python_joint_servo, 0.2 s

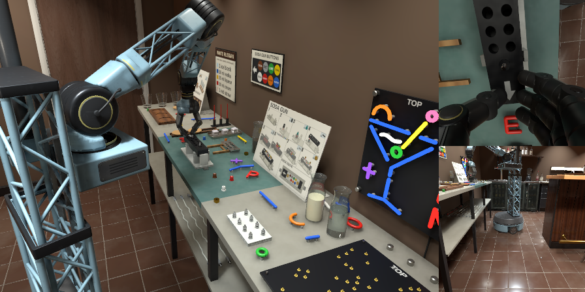R joints 0 59 48 94 -54 52 -82, 676 370 1011, 0 1 -100, -87 49 0, 12, tips 0 -19 176, 30 17 178, 0 16 178, -30 17 178. Torso joints 682. Base. Camera -242 -886 1554, 62 69 -37, 74 -67 0
arm.servo_j([0.007, 1.036, 0.829, 1.641, -0.935, 0.902, -1.433])
arm.gripper.move(0.012)
arm.move_thumb(0.000, -0.019, 0.176)
arm.move_index(0.030, 0.017, 0.178)
arm.move_middle(0.000, 0.016, 0.178)
arm.move_ring(-0.030, 0.017, 0.178)
torso.move(0.682)
base.move(0.000, 0.000, 0.000)

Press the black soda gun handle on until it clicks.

arm.servo_j([0.003, 1.046, 0.820, 1.639, -0.941, 0.895, -1.431])
arm.move_index(0.030, 0.016, 0.178)
arm.move_ring(-0.030, 0.017, 0.179)
